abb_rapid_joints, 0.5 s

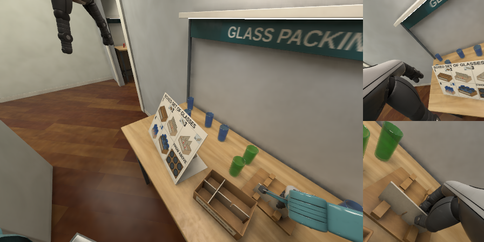R joints 70 56 -104 123 -155 86 -62, 404 -283 66, 0 0 -100, 80 -60 0, 0, tips 15 40 124, 21 53 126, 4 54 125. L joints 121 58 -57 100 89 -115 40, 397 329 573, 0 0 -100, -100 0 0, 96, tips 15 12 123, 21 -106 124, 4 -106 125. Torso joints 401. Base. Camera 122 24 619, 75 22 -63, 28 -96 0
T_ROB_R: MoveAbsJ [70.1,55.8,-103.8,122.8,-155.0,86.2,-62.2], vmax, fine, tool0;
T_ROB_R: g_MoveTo 0.0;
T_ROB_R: Set_thumb [15.2,40.4,123.8];
T_ROB_R: Set_index [21.1,53.4,125.5];
T_ROB_R: Set_middle [4.4,53.8,125.0];
T_ROB_L: MoveAbsJ [121.2,58.3,-57.2,99.9,89.2,-115.2,40.0], vmax, fine, tool0;
T_ROB_L: g_MoveTo 96.0;
T_ROB_L: Set_thumb [15.2,12.0,123.1];
T_ROB_L: Set_index [21.2,-105.7,124.2];
T_ROB_L: Set_middle [4.1,-106.2,125.3];
Set_torso [400.6];
Set_base [0.0,0.0,0.0];

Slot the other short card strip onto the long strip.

T_ROB_R: MoveAbsJ [77.1,58.7,-100.0,132.2,-148.4,90.9,-69.5], vmax, fine, tool0;
T_ROB_R: Set_thumb [16.2,53.3,119.8];
T_ROB_R: Set_index [19.8,42.8,121.7];
T_ROB_R: Set_middle [4.5,48.5,123.0];
